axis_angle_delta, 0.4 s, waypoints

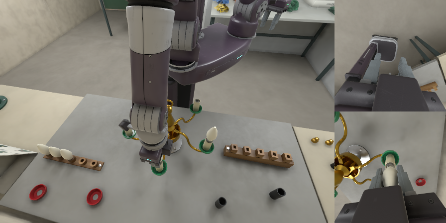R 258 -448 208, -3 2 -100, 59 -81 -4, 33. L 72 411 330, 0 0 -100, 100 -5 0, 42. Base. Camera 445 -539 670, -52 38 -76, 61 79 -3

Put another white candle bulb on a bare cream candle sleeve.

right position: 0.0 0.0 -0.2; rotation: -0.03 0.03 -1.00 31.8; gripper: 2.8
left position: 0.0 0.0 0.0
base: 0.0 0.0 0.0
